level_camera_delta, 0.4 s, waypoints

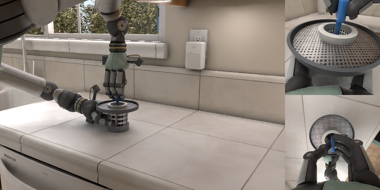R -86 227 1008, -1 100 -4, -35 -4 -94, 4, tips 0 -10 143, 23 10 145, 0 12 146, -23 11 145. L -88 323 1013, 88 21 -43, -44 0 -90, 65, tips 0 47 145, 23 -35 147, 0 -36 147, -23 -40 147. Base. Camera 357, 0 22 97, 100 0 0

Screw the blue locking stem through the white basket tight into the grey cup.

R502501497503602496496t500515493i500492497m500488495r500492497 L500500500500500500485t500476497i500514498m500514498r500514499 B500500500
